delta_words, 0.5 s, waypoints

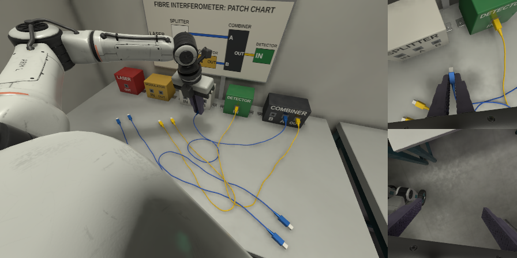R 534 219 -315, 0 100 0, 71 0 -71, 128. L 20 384 490, 16 95 26, 85 -1 -52, 11. Base. Head 45 45. Camera 453, 0 71 71, 100 0 0

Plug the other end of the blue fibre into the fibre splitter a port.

R right 0 L left 32 down 12 away 60 ccw 13 close 11 B500500500
